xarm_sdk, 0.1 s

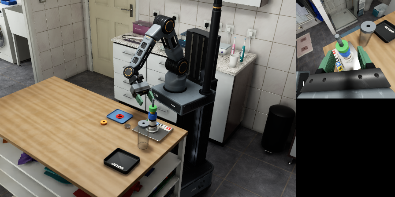R 446 183 185, 7 86 -50, 100 -8 0, 61. Base. Camera 1338 1299 1001, -55 -68 -49, -79 62 3
arm.set_servo_cartesian([445.5, 182.8, 185.4, -179.9, -59.9, 85.0])
arm.set_gripper_position(554)
base.move(0.0, 0.0, 0.0)

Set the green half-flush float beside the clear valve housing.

arm.set_servo_cartesian([433.3, 183.8, 182.4, -179.5, -59.7, 83.9])
